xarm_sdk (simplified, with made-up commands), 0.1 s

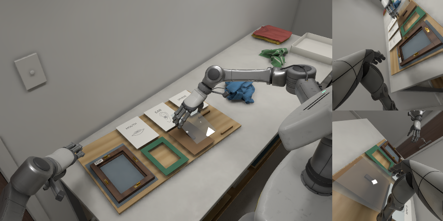R 618 -267 838, 20 3 -98, 9 99 5, 104, tips 8 -18 129, 25 120 131, 7 118 133, -11 121 127. L 702 291 917, 44 4 -89, -27 96 -9, 104, tips 7 26 126, 25 -129 125, 7 -129 125, -11 -129 121. Base. Camera 39 442 1677, 54 -53 -65, -71 -70 -2
right.set_servo_cartesian([618.2, -267.3, 838.1, 177.2, 11.1, 174.2])
right.set_gripper_position(850)
right.move_thumb(7.9, -17.8, 128.8)
right.move_index(25.3, 120.4, 131.0)
right.move_middle(6.7, 118.1, 133.0)
right.move_ring(-10.9, 120.5, 127.4)
left.set_servo_cartesian([701.6, 290.8, 917.2, -174.2, 25.9, -161.6])
left.set_gripper_position(850)
left.move_thumb(6.8, 26.5, 125.5)
left.move_index(24.6, -128.8, 124.8)
left.move_middle(6.6, -128.9, 124.8)
left.move_ring(-11.3, -129.4, 120.9)
base.move(0.0, 0.0, 0.0)

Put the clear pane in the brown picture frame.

right.set_servo_cartesian([626.6, -214.8, 849.4, 175.7, 14.9, 173.9])
right.move_thumb(7.7, 10.4, 133.5)
right.move_index(23.9, 99.7, 136.7)
right.move_middle(6.5, 107.7, 134.9)
right.move_ring(-11.1, 115.4, 128.9)
left.set_servo_cartesian([701.6, 290.9, 917.0, -174.2, 25.9, -161.6])
left.move_thumb(6.9, 26.4, 125.6)
left.move_index(24.6, -129.1, 124.0)
left.move_middle(6.6, -129.4, 125.0)
left.move_ring(-11.3, -128.9, 121.5)
base.move(-0.1, 0.0, 0.0)
